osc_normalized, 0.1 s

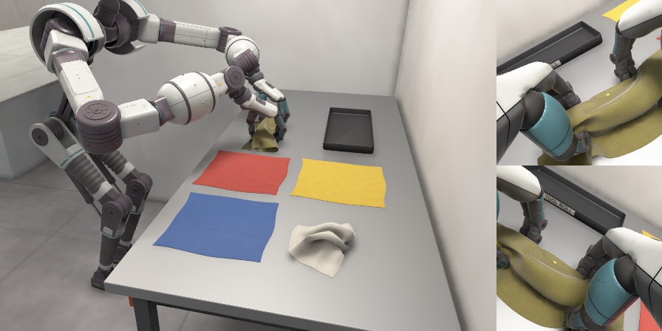R 767 -107 883, -1 16 -99, 99 16 2, 56, tips 22 20 153, 30 94 155, 6 100 155. L 762 22 884, 0 -17 -99, -100 8 -1, 31, tips 22 -36 152, 29 -86 154, 6 -88 154. Base. Camera 1040 -1446 1435, -22 87 -44, 97 24 0

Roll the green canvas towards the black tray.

[0.000, 0.000, 0.000, 0.000, 0.000, 0.000, 0.30, 0.000, 0.000, 0.000, 0.000, 0.000, 0.000, 0.000, 0.000, 0.000, 0.000, 0.000, 0.000, 0.000, 0.000, 0.000, 0.77, 0.000, -0.012, -0.006, 0.000, 0.000, 0.000, 0.000, 0.011, -0.006, 0.000, 0.000, 0.000]
